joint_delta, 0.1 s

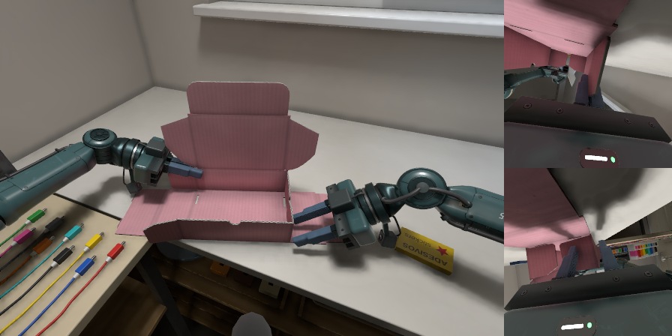R joints 56 61 -71 117 -69 44 -52, 394 -91 35, 5 82 -57, -100 5 -1, 40. L joints 59 42 -62 71 138 -69 95, 534 124 60, -4 -95 -31, 100 -4 -1, 2. Torso joints 245. Base. Head 0 40. Camera 114 0 423, 77 0 -64, 0 -100 0

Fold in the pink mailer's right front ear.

R513461482509446480564493 L499499499500499501499498 B500500500
